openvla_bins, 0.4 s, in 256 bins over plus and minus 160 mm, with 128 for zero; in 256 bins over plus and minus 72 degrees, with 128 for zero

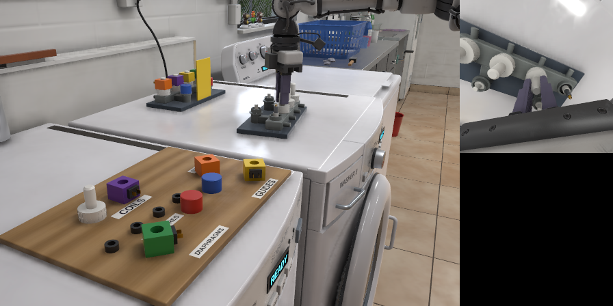R 132 -138 1030, 0 93 36, 29 35 -89, 15. Base. Camera 317, 0 -93 -36

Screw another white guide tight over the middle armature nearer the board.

128 129 127 128 132 130 58 128 128 128
